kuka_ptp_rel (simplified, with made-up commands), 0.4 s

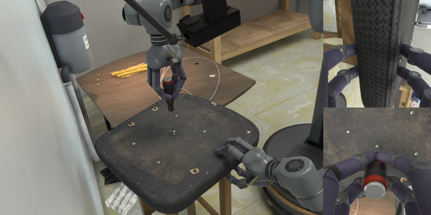R joints 79 55 -73 76 -98 96 -141, 679 -323 377, 0 0 -100, 95 -33 0, 0, tips 23 -10 175, 22 8 174, -22 6 174, -22 -9 174. L joints 39 15 -51 49 -69 67 -101, 647 -111 167, -11 -90 -42, -5 -42 91, 63, tips 22 46 175, 22 -37 174, -22 -36 174, -22 46 175. Torso joints 526. Camera 1243 319 873, -53 -65 -54, -71 69 -14

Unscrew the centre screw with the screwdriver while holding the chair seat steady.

R: PTP_REL {A1 0.19, A2 0.17, A3 -0.27, A4 0.13, A5 0.09, A6 -0.14, A7 -23.38}
L: GRIP(49.0)
